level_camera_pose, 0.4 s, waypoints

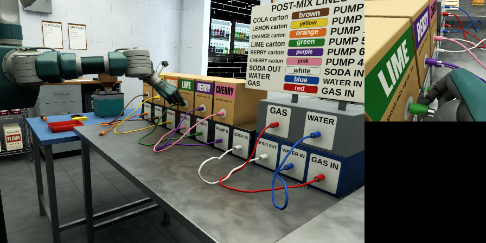R -3 204 1261, 54 78 33, 53 -1 -84, 0, tips 13 41 123, 15 65 125, 7 45 63, -10 43 55, -22 42 51. Base. Camera 1195, 1 23 97, 100 -3 0
R499551565554578533553499416000t500500500i500500500m500500500r500500500l500500500 B500500500

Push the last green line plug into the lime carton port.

R500551567555577533552499415000t507529484i508459478
